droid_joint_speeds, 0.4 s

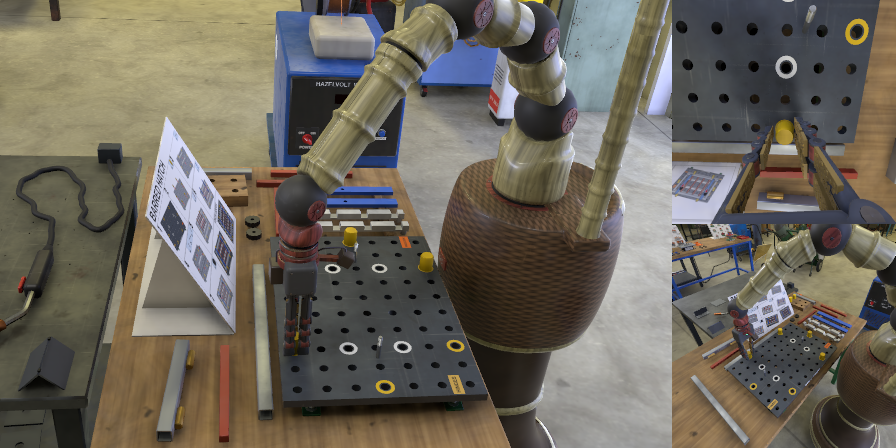R joints -34 34 25 76 0 44 30, 580 374 75, 0 0 -100, -6 100 0, 34. Torso joints 287. Base. Camera 694 1383 933, -14 -84 -52, -99 12 7

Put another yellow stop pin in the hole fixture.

[0.00, -0.01, 0.00, 0.00, 0.00, 0.01, 0.00, 0.71, 0.000, 0.000, 0.000, 0.000]
